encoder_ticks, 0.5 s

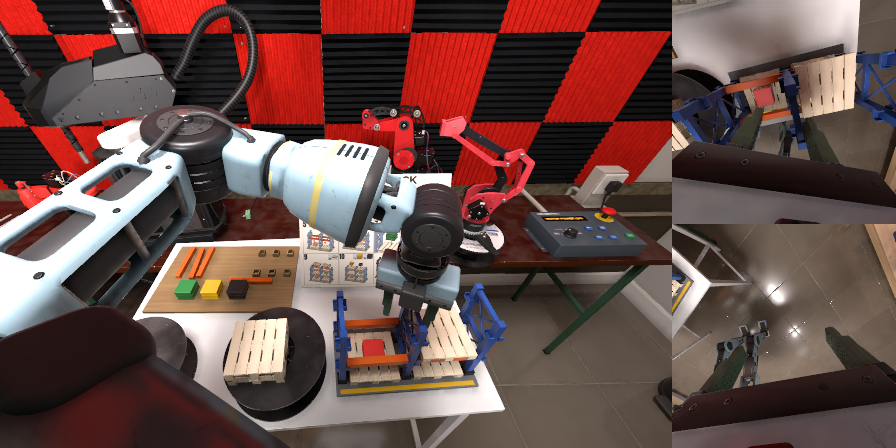R joints 111 87 -66 127 -77 107 -138, 338 -412 312, 0 0 -100, 0 -100 0, 110. L joints 121 20 -102 102 95 -78 85, 457 41 186, 0 -2 -100, 8 -100 2, 56. Torso joints 431. Base. Head 27 40. Camera 177 35 601, 68 35 -64, 45 -89 0
3308,3037,1302,3497,1170,3266,481,110,3428,2281,883,3209,3126,1163,3014,56,431,0,0,2048,2354,2504

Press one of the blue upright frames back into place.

3309,3033,1303,3498,1171,3269,486,110,3424,2335,843,3274,3103,1181,3260,53,431,0,0,2048,2354,2503
